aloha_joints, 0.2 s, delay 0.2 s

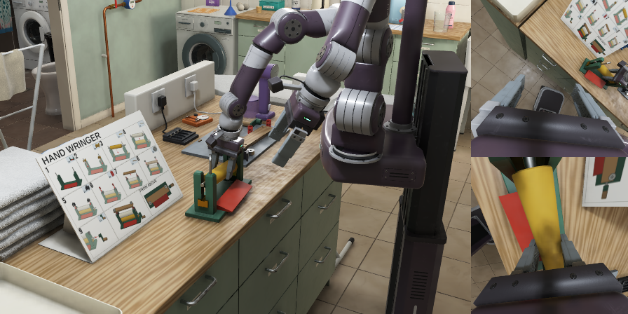R joints -24 23 56 72 -16 21 140, 450 -40 92, 17 -3 -99, 97 -19 17, 44. L joints 73 -10 0 141 39 49 95, 232 377 364, 49 -5 -87, 20 -97 16, 94. Torso joints 850. Base. Camera 111 1504 836, 17 -90 -40, -98 -19 0
[1.266, -0.167, 0.002, 2.459, 0.687, 0.858, 1.659, 1.00, -0.418, 0.409, 0.978, 1.263, -0.283, 0.362, 2.444, 0.46, 0.850, 0.000, 0.000, 0.000]

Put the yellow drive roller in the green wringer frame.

[1.265, -0.168, 0.002, 2.460, 0.687, 0.857, 1.659, 1.00, -0.411, 0.415, 0.976, 1.264, -0.278, 0.354, 2.416, 0.36, 0.850, 0.000, 0.000, 0.000]
